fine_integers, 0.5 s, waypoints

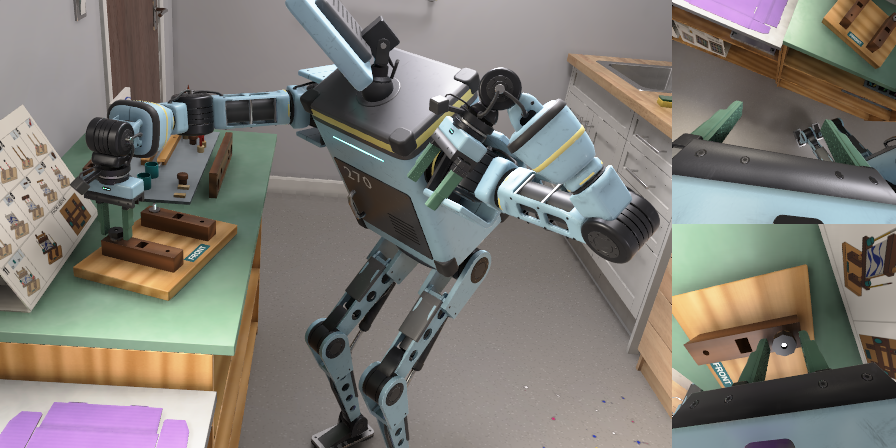R 661 -190 81, 0 -1 -100, 56 -83 1, 42. L 309 321 305, 44 -25 -86, -51 -86 0, 110. Base. Camera 1147 1027 765, -60 -66 -45, -77 64 8
66105,-19034,8065,29938,9255,-4,4186,30898,32084,30480,28057,-7661,7601,11000,0,0,0

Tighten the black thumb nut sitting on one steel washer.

66082,-19031,8020,22280,21955,-58,4186,30890,32094,30502,28057,-7659,7600,11000,4,5,0
